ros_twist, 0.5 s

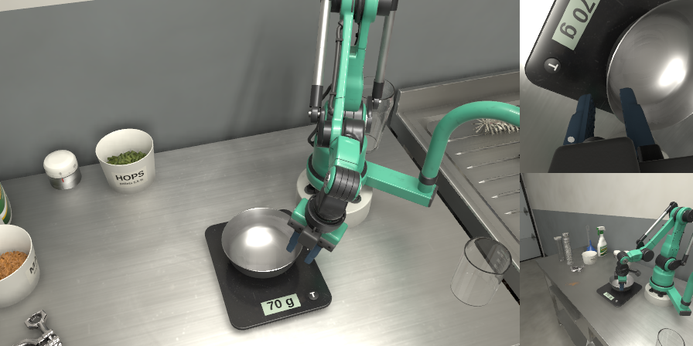R 198 25 988, 0 -28 -96, 0 -96 28, 23. Camera 676 218 1642, -63 -36 -69, -49 87 0

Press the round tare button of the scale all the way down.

twist: {linear: {x: 0.043, y: 0.062, z: -0.007}, angular: {x: 0.50, y: 0.00, z: 0.00}}
gripper: {position: 0.000}
